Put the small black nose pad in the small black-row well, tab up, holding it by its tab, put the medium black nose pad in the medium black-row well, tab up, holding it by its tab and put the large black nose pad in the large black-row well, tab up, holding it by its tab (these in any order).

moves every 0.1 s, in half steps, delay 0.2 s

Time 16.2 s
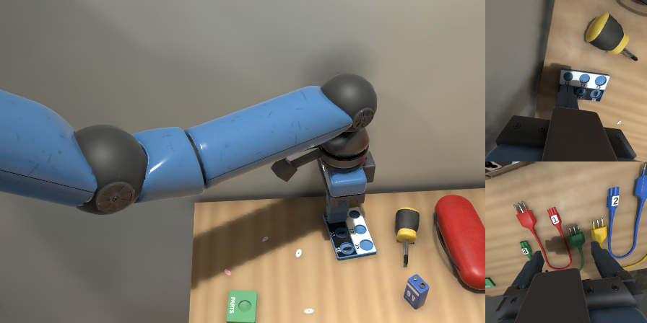C547 R506675284500600500495500400094e435625248 L523686395500600500512500401001e451617360

hold
L500494500
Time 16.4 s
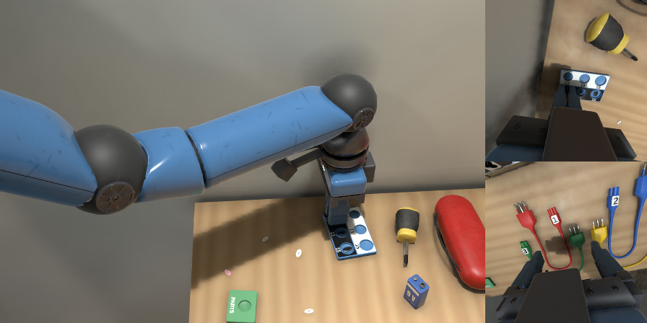C547 R506675284500600500495500400094e435625248 L523686395500600500512500401008e451617360

L500486500
L497470497500500500540
L493448489500500500540
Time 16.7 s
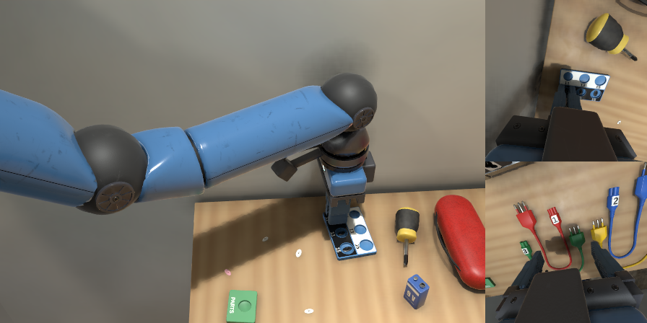C547 R506675284500600500495500400094e435625248 L523685395500600500512500401008e451617359

L489430480500500500540
L484422469500500500540
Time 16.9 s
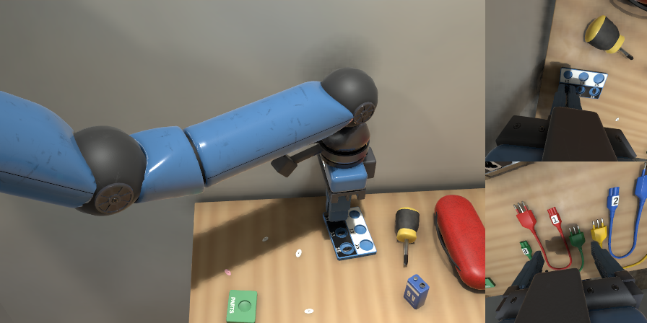C547 R506675284500600500495500400094e435625248 L522681394500600500512500401008e450618359

L482428461500500500540
L482442463500500500540
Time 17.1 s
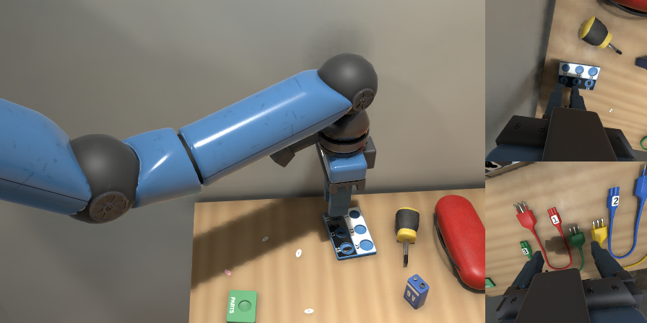C547 R506675284500600500495500400094e436625248 L521673392500600500512500401034e448621357

L484462471501500502539
L489478480
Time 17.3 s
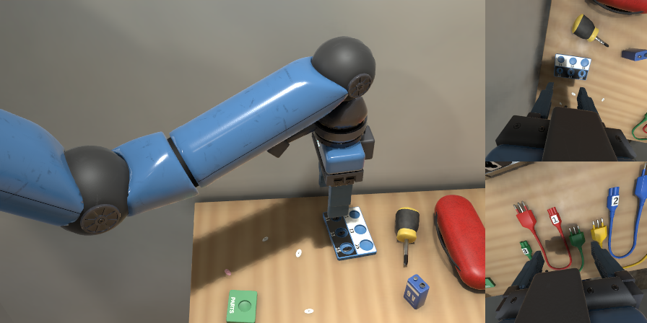C547 R506675284500600500495500400094e436625248 L519665387501600500512500401062e446622354

L496492491
L499498496
